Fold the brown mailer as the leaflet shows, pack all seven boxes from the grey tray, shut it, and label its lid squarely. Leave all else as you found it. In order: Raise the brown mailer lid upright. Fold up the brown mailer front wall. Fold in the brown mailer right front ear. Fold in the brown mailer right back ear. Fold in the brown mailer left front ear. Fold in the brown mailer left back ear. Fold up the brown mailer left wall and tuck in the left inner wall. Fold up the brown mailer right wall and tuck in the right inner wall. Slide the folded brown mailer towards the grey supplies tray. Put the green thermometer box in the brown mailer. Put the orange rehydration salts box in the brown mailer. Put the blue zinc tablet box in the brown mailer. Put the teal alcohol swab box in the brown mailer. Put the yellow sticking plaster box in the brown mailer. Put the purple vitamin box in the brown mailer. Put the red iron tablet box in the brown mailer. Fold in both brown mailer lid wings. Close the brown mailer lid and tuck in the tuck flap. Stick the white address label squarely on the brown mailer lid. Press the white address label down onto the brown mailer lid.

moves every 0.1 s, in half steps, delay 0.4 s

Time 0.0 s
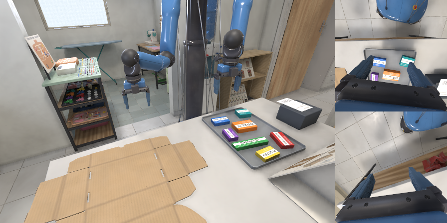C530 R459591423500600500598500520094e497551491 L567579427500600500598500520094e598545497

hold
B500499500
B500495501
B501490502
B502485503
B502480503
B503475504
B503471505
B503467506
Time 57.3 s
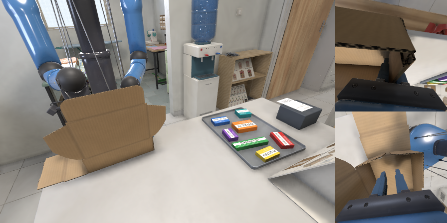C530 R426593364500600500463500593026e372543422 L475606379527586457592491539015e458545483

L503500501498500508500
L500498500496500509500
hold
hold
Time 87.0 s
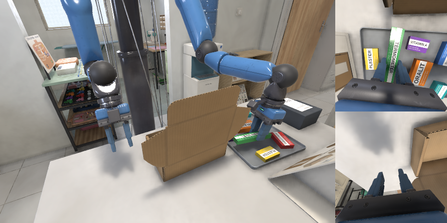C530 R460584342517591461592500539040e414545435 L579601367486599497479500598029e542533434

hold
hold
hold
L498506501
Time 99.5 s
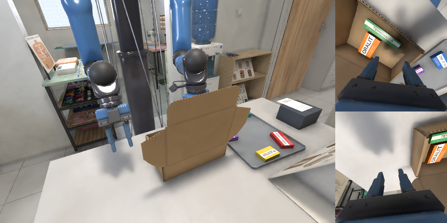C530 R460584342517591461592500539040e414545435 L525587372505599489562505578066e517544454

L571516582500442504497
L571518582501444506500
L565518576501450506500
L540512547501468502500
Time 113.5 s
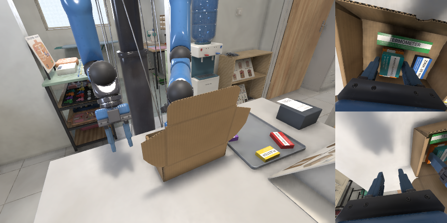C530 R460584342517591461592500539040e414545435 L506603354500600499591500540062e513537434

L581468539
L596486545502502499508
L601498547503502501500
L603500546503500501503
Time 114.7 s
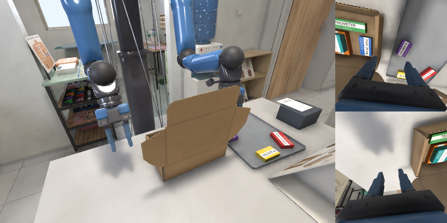C530 R460584342517591461592500539040e414545435 L558588373504599490592501538080e524543451

L558508411503502498500
L536502404
L515498437
L503498477
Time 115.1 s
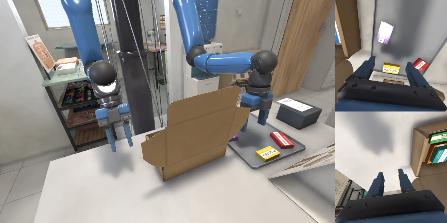C530 R460584342517591461592500539040e414545435 L578591365503600492593500537088e536537438

hold
hold
L500498500500500500500
L499506498
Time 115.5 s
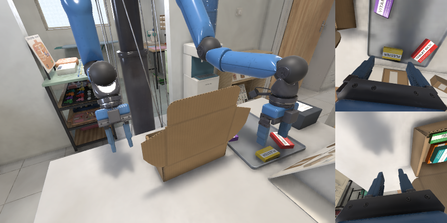C530 R460584342517591461592500539040e414545435 L583592352503600494593500537088e542529426

L501538497506500503500
L503570496512500505500
L501576497509500504500
L499566498
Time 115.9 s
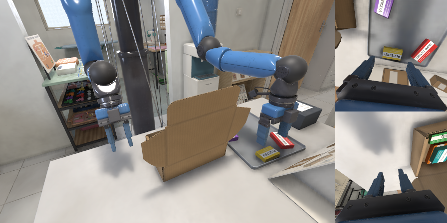C530 R460584342517591461592500539040e414545435 L583592352503600493593500537088e542528425

L500540500500500500500
hold
hold
L498500501500500500475
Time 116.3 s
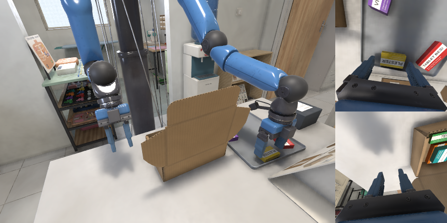C530 R460584342517591461592500539040e414545435 L583608352500600500593500537088e546521417

hold
hold
hold
hold
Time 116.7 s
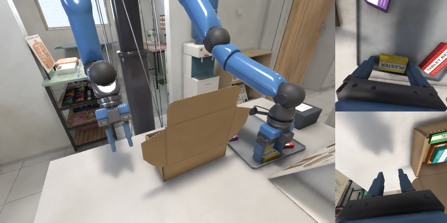C530 R460584342517591461592500539040e414545435 L583609352500600500593500537088e547520416

hold
L501496502
L500466500
L500428500
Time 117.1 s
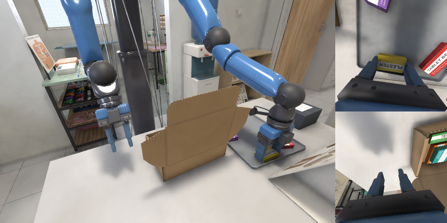C530 R460584342517591461592500539040e414545435 L583609352500600500593500537069e547520416

L498434501
L499470503
hold
hold
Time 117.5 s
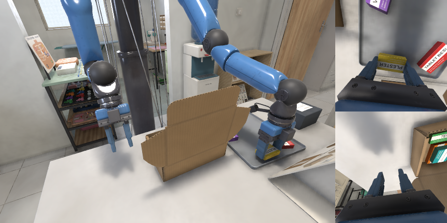C530 R460584342517591461592500539040e414545434 L583602352500600499593500537068e545523420

hold
hold
L490492535498528497500
L480484571497556495500
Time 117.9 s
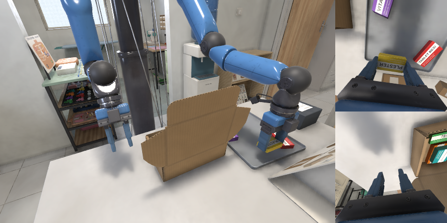C530 R460584342517591461592500539040e414545435 L583598352500600500593500537068e545524421

L463478582499566494500
L443470578498572492500
L422468566498574492500
L406470550499572494500
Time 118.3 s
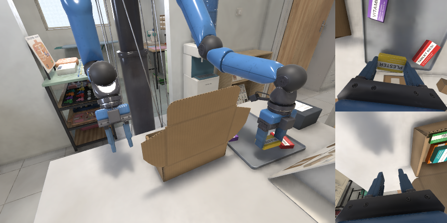C530 R460584342517591461592500539040e414545435 L582597357501600499597499523068e543527424

L396472528499570494500
L393476509499568494500
L390482492500564496500
L392490475500562496500
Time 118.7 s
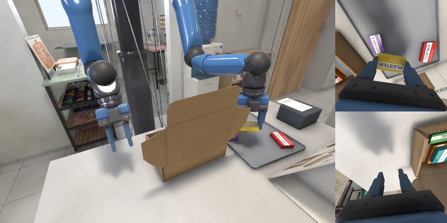C530 R460584342517591461592500539040e414545435 L565590373506600494593493464068e527541448

L399500462498560497500
L409512452498556497500
L432540460505540502500
L463576482519518510500
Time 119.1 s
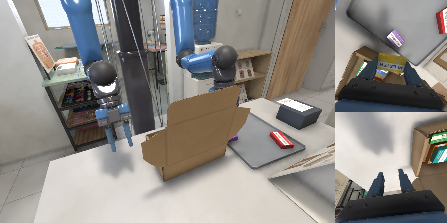C530 R460584342517591461592500539040e414545434 L545586373507599491569489429068e521543454

L486584499520506512500
L497566502510502506500
L500538500503500501514
L500514500500500500512
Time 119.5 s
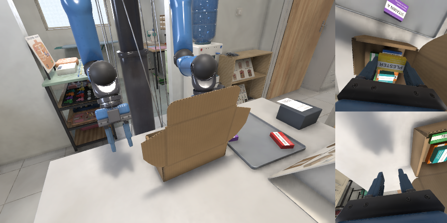C530 R460584342517591461592500539040e414545434 L528592365504600492541492409068e518543450

hold
hold
hold
hold
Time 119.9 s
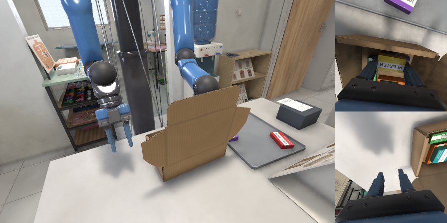C530 R460584342517591461592500539040e414545434 L527605365500600501540501408068e519541444

L500474500494498497500
L501428497484498493500
L506412499482488492500
L516428505484470495500
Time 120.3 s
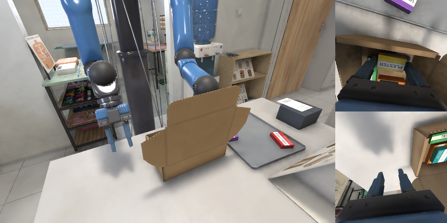C530 R460584342517591461592500539040e414545435 L527605365500600500540500408080e519541444

L525456511489446501500
L532478517496426505500
L535492517498414508503
L536496519498412508500
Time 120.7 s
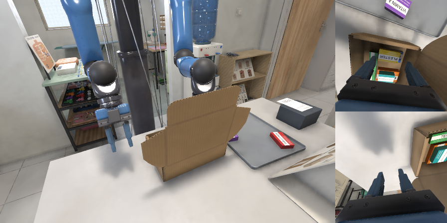C530 R460584342517591461592500539040e414545434 L528591365505599490546489412080e518542449

L534498520498412508500
L534500520496412509500
L534500520496410509497
L533502518498410508500
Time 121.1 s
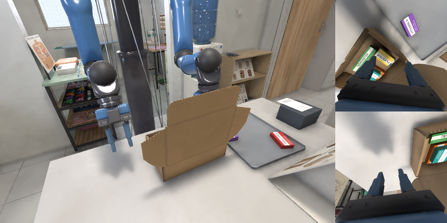C530 R460584342517591461592500539040e414545435 L535586368507599489587488451080e519543452

L535506517498412508500
L535506517496412509500
L533508518496412509500
L532510517498412508500
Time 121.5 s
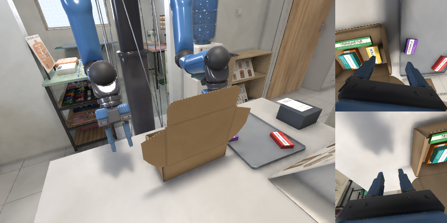C530 R460584342517591461592500539040e414545435 L543586372507599491598495517083e520543454

L532510517498412508500
L532510517496412509500
L532514517496412509503
L534514516498412508500
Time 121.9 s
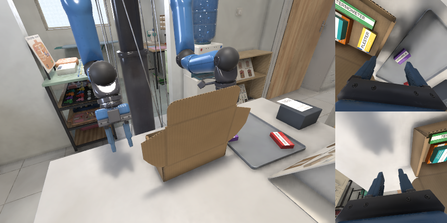C530 R460584342517591461592500539040e414545435 L551588377505600493560502580079e522544455

L525510511498432505500
L512504505499468503497
L501500502498492501500
hold
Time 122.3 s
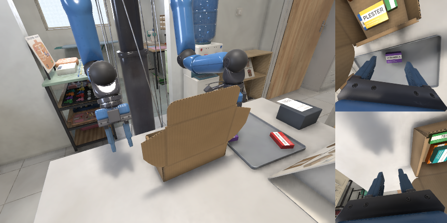C530 R460584342517591461592500539040e414545435 L557591380503600494505506600079e523544456

L500500500
hold
hold
hold
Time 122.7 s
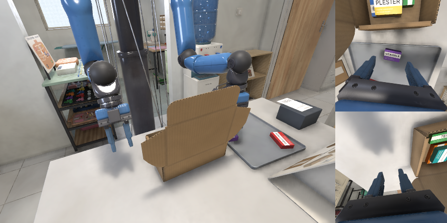C530 R460584342517591461592500539040e414545435 L560592381502600493481507598078e523544456

L499540498508500502500
L499578498514500504500
L499582498509500504500
L499564498
L498536501
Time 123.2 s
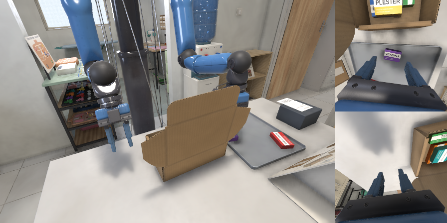C530 R460584342517591461592500539040e414545434 L560595381502600496481505598078e524543455

hold
hold
L500498500500500500475
hold
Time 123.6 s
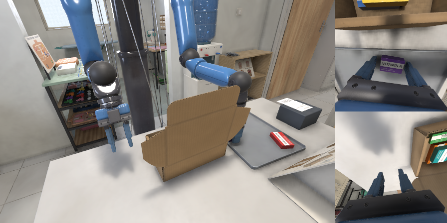C530 R460584342517591461592500539040e414545434 L560609380500600500481500598078e525543452

hold
hold
hold
hold
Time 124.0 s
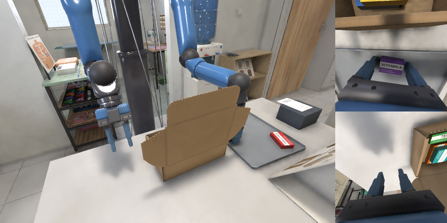C530 R460584342517591461592500539040e414545435 L559609380500600500481500598078e525543452

L500492500
L500456500
L500424500500500500494
L499442503
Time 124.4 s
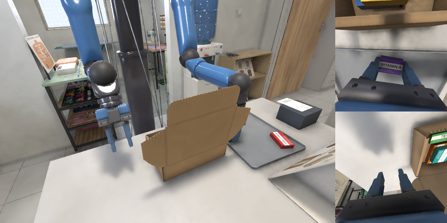C530 R460584342517591461592500539040e414545434 L560609380500600500481500598059e525543452

L499480503
hold
hold
hold
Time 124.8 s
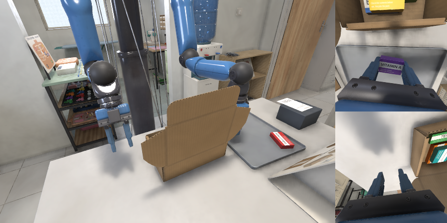C530 R460584342517591461592500539040e414545434 L560599380500600499481501598059e525543453

hold
hold
L468468492496494497500
L434438484494488497500
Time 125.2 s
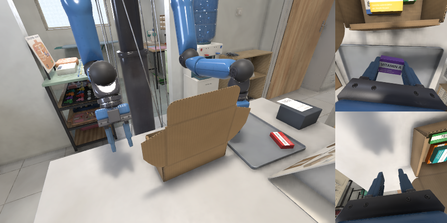C530 R460584342517591461592500539040e414545435 L560598380500600500481500598059e525543453

L415440474492488498500
L407454465493488499500
L403470458495488498500
L405484452493488499500
L405494448493490499500
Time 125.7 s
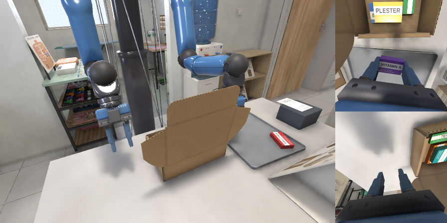C530 R460584342517591461592500539040e414545434 L553591379502600497477503597059e523543454

L404500446494490501500
L405506445496490500500
L413514446496490500500
L433536462507494505500
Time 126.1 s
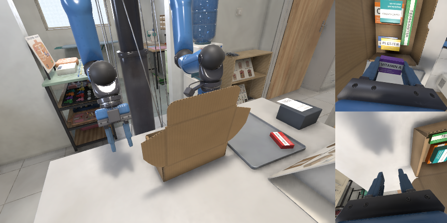C530 R460584342517591461592500539040e414545435 L532584370504600492468509594059e519543452

L458556482522496511500
L483556494517498509500
L496544497505500504514
L501524502501500502512
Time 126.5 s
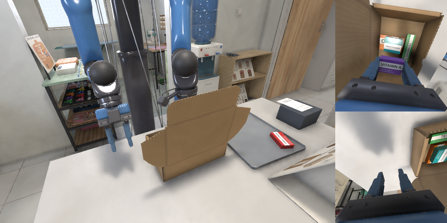C530 R460584342517591461592500539040e414545434 L512586358505599489461512591059e514541443

L499506503
hold
hold
hold
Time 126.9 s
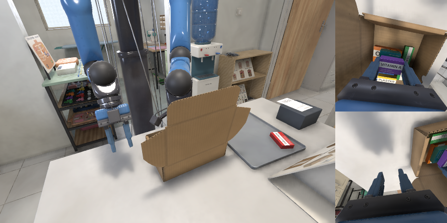C530 R460584342517591461592500539040e414545434 L506598356500600500460500591059e513538435

L502494499497500499500
L508460498484502493500
L518428504475506489500
L543438524483524491503
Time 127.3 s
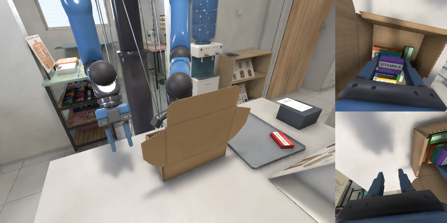C530 R460584342517591461592500539040e414545435 L506598356500600500459500591071e513538435

L569466542494542494496
L587484550502552495500
L595494548504556495494
L598500544504560495500
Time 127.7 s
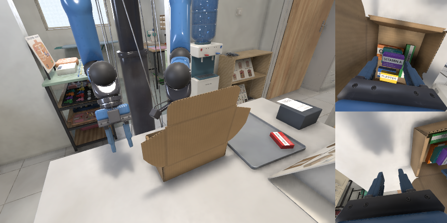C530 R460584342517591461592500539040e414545434 L508590356504599490462511592071e513540441

L598502541503562494491
L599504534503562494500
L601508529505564493500
L604512518505564493500
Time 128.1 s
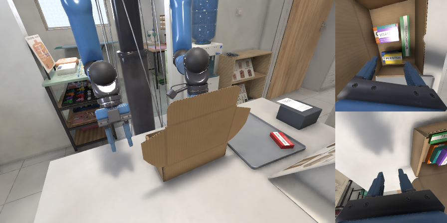C530 R460584342517591461592500539040e414545435 L525585365503599487498514599072e517543451

L604514511503564494497
L607514503503564494500
L605512496503562494500
L604510490503560494500
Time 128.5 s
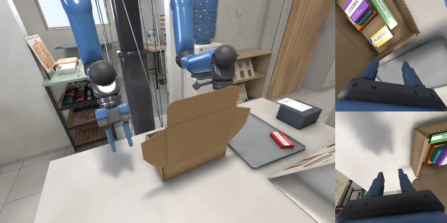C530 R460584342517591461592500539040e414545435 L547586373501599488544510589063e522543454

L606510485503558494497
L606508480502554495500
L604506477502552495500
L602504473503550494500
